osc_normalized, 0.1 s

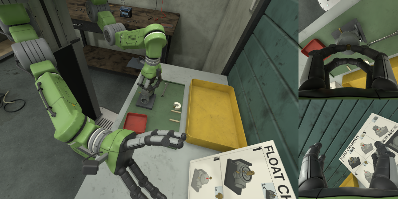R 671 -358 293, 99 -1 11, 9 -59 -80, 126, tips 18 -74 147, 18 74 147, -18 74 147, -18 -74 147. L 460 28 119, 0 0 -100, 33 94 0, 8, tips 18 12 130, 18 -11 131, -18 -6 130, -18 6 130. Base. Camera 657 -460 591, -26 64 -72, 90 43 7

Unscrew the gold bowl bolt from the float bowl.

[0.000, 0.000, 0.000, 0.000, 0.000, 0.000, -1.00, 0.000, 0.000, 0.000, 0.000, 0.000, 0.000, 0.000, 0.000, 0.000, 0.000, 0.000, 0.000, -0.002, 0.024, 0.000, 0.000, 0.001, 0.335, 1.00, 0.000, 0.000, 0.000, 0.000, 0.000, 0.000, 0.000, 0.000, 0.000, 0.000, 0.000, 0.000, 0.000, 0.000, 0.000]
